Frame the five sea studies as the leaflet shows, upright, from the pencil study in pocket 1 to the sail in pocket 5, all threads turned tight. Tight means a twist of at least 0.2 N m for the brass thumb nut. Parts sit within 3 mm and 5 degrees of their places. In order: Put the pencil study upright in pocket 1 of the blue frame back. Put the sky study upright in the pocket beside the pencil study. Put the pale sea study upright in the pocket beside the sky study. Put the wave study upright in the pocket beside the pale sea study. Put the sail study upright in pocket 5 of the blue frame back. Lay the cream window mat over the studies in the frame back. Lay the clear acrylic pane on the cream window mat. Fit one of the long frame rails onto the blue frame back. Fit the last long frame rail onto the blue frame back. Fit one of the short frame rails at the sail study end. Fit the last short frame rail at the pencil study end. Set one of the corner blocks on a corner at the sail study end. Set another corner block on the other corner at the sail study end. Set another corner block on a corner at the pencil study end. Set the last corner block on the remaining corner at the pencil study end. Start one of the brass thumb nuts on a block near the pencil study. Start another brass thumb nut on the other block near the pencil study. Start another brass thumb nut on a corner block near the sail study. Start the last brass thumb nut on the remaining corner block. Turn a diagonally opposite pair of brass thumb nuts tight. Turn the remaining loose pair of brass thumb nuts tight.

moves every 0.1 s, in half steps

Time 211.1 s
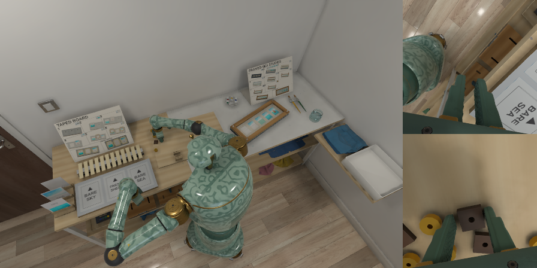C555 R424841479500600500535500406038e495787465 L411810352500600501423500564014e407769281

R500504500500500500503
R502504499500500500503
R500504500500500500460
hold
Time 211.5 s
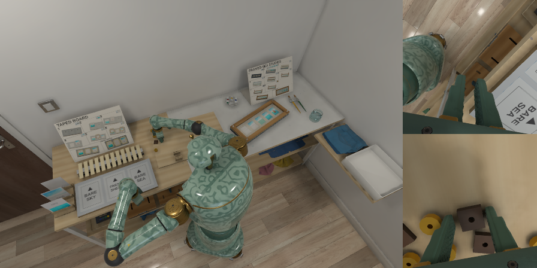C555 R424841479500600500535500406035e495787465 L411810352500600501423500564014e407769281

hold
hold
hold
hold
R506478500500498500500
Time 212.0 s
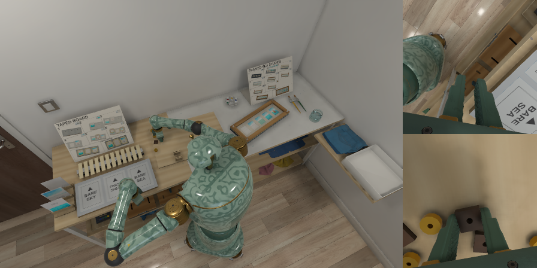C555 R423841479500600500535500406029e495787465 L411810352500600501423500564014e407769281

R517454505500496500500
R552450520500486500500
R591464536498474501500
R616482546497468499500
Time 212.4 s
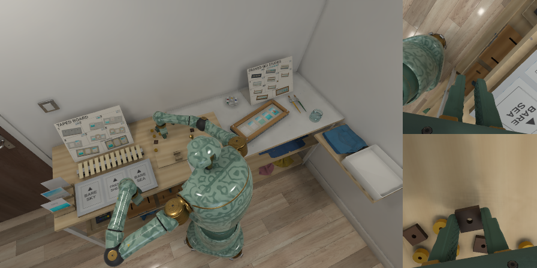C555 R433833482499600501544501410029e506787475 L410810352501600501423500564014e407769281

R624492550497468497500
R625496549499468496500
R625496547499468498500
R620496547499468498500
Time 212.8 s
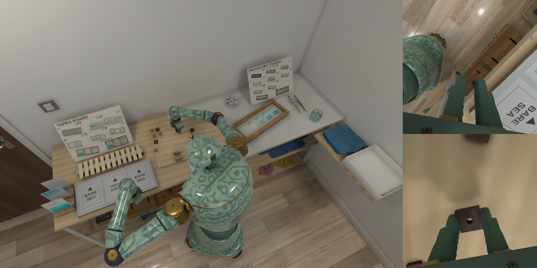C555 R458832492499600500563501423029e530790487 L410810352501600501423500564014e407769281

R616496546499470498500e607506521
R591496536499476498500e582504511
R566498525499482498500e560502507
R536498513
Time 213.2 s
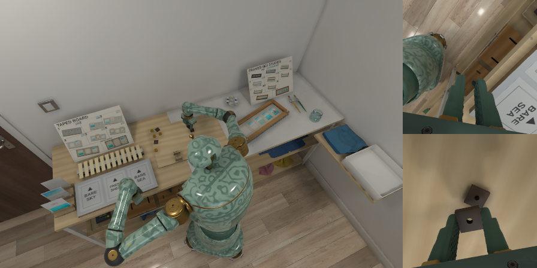C555 R478831500499600500576500435029e548791490 L411810352500600501423500564014e407769281

hold
R503498501
hold
hold
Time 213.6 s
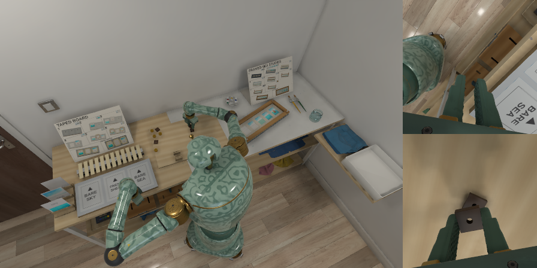C555 R479831501500600500577500436029e550791490 L410810352500600501423500564014e407770281

B498496500
B495488500
B491480500
B487472500
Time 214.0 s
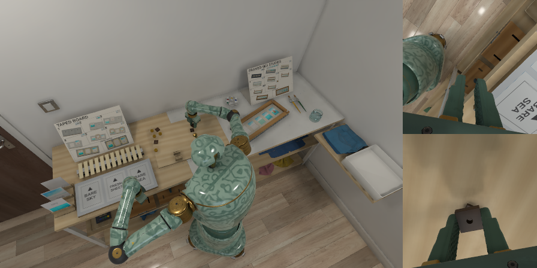C555 R485832503500600500577500436029e554791492 L416810355501600501423500564014e412770283

B484465499
B482460499
B480455499
B479452499
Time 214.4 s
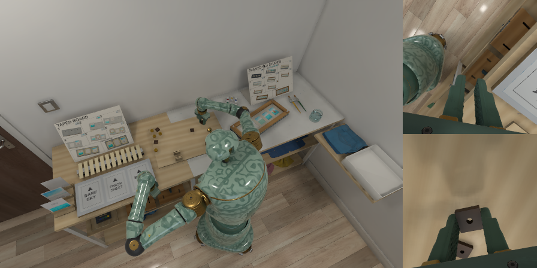C555 R501832510500600500577500436029e571791499 L431810362500600501424500564014e428770290

B479451499
B479451499
B479453499
B480456499
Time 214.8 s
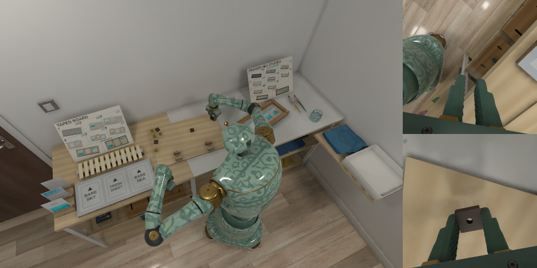C555 R524832520500600500576500435029e592791508 L454810372500600500424500565014e448770300

B483462500
R497498499 B486468500
B490476499
B493484499
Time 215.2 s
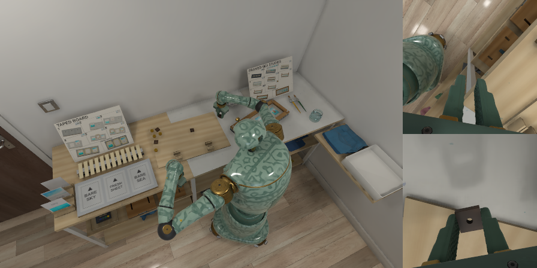C555 R535831525500600500576500435029e605791514 L465810378500600500424500565014e461770306

hold
hold
hold
hold
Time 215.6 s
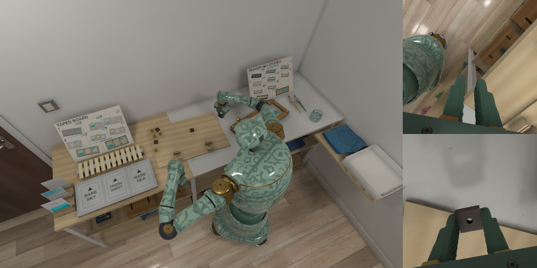C555 R537831526500600500576500435029e607791515 L467810378500600501424500565014e463770307

hold
hold
hold
hold
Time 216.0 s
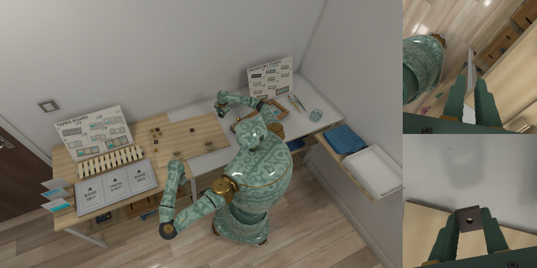C555 R537831526500600500576500435029e607791515 L467810378500600500424500565014e463770307

hold
R521498505497500503500
R545496514495502504500
R572492523493504505500
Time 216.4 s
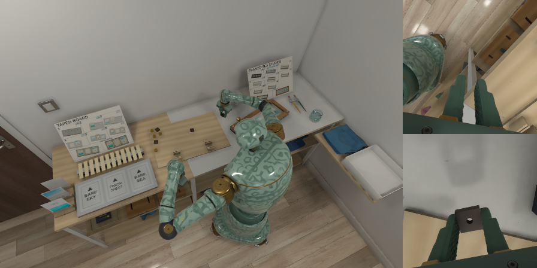C555 R543831528498600498576500435029e612790515 L467810378500600501424500565014e463770307

R588488528491504505500
R596484532493506505500
R597482534497508503500
R597480534500508500500
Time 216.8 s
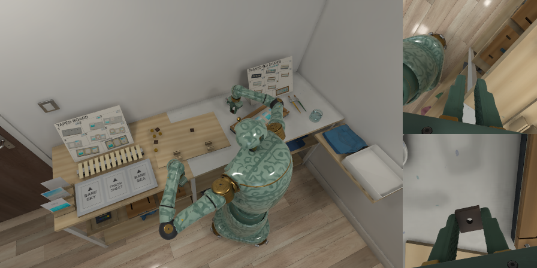C555 R560828534495600494573500432029e631786513 L467810378500600501424500565014e463770307

R599480535501508497500
R599480535503510497500
R601478539504510494500
R601480539504510494500
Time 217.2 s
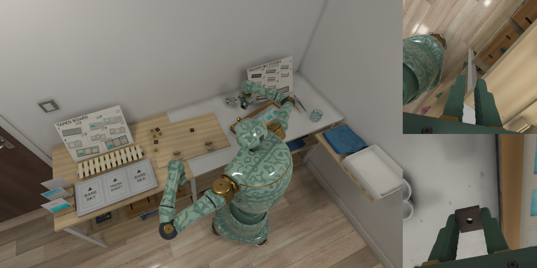C555 R581824542496600497568500427029e646777509 L467810378500600501424500565014e463770307

R599482539502510493500
R599486539502510493500
R599488541502510495500
R599492541502508495500
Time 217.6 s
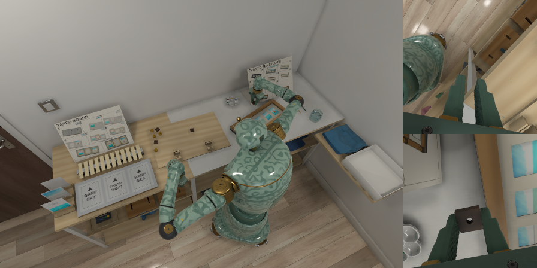C555 R604821551500600498562499422029e656768503 L467810378500600501424500565014e463770307

R599496541501506496500
R599502541501504497500
R597508540
R594512537503500501500
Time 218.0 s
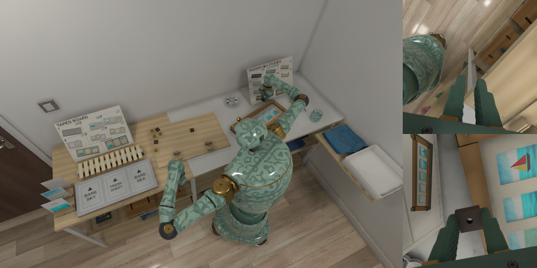C555 R625822560501600498560498420029e661762499 L467810378500600501424500565014e463770307

R587516535503498503500
R567520527
R542522517
R517514507502498499500
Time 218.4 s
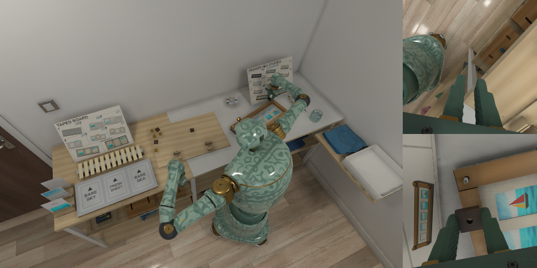C555 R637827565500600499561500421029e662760498 L467810378500600501424500565014e463770307

R505506502
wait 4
R499498498
hold
R499500498
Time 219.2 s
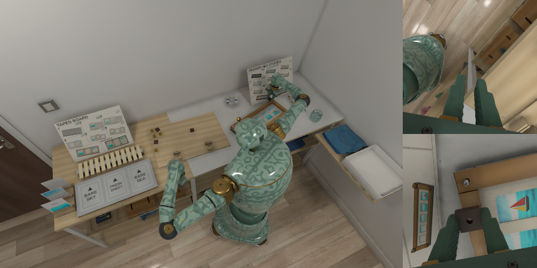C555 R637827565500600500562500421029e662760497 L467810378500600500424500565014e463770307

R499500498
hold
hold
R513502508
R527504516
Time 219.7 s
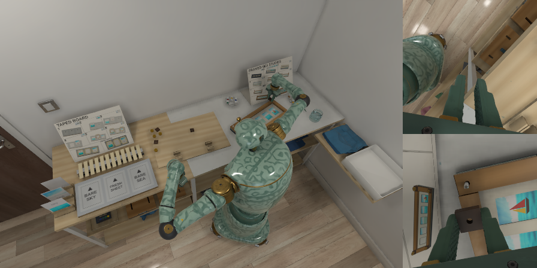C555 R639827566500600500562500421029e662761498 L467810378500600501424500565014e463770307

R535506520502502499500
R535506520502502499500
R527506516
R519508510
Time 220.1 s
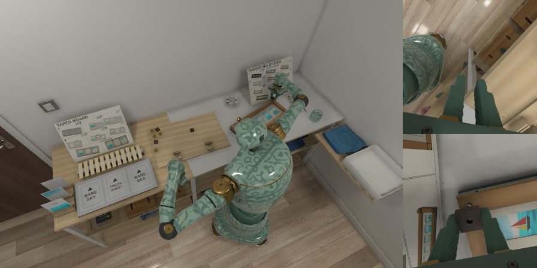C555 R645829569499600500561500421029e661763499 L467810378500600501424500565014e463770307

R510504505
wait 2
R500500500
hold
R501502502
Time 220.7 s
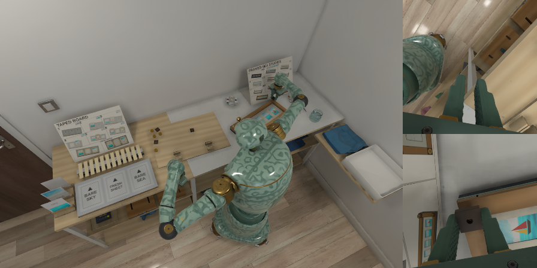C555 R646830570500600500561500421029e660763499 L467810378500600500424500565014e463770307

R503504501
R503506501
R502508499
R500508500
